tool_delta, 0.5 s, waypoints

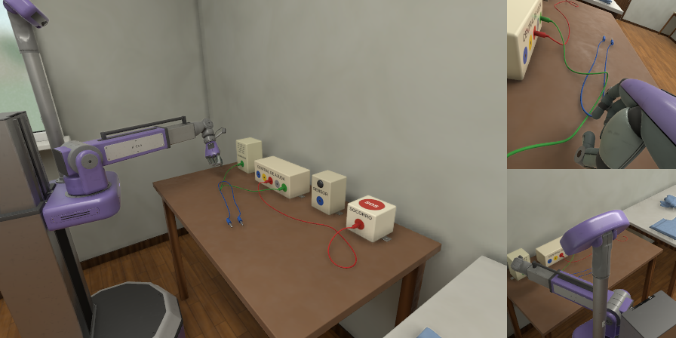R -191 478 1379, 28 96 7, 8 5 -100, 7, tips 17 30 104, 18 66 105, 6 36 86, -9 31 78, -18 32 70. Base. Camera 549, -2 34 94, 100 5 0

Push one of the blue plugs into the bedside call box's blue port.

R531700511486502559499t500499500i500500500m500500500r500500499l500500500 B500500500
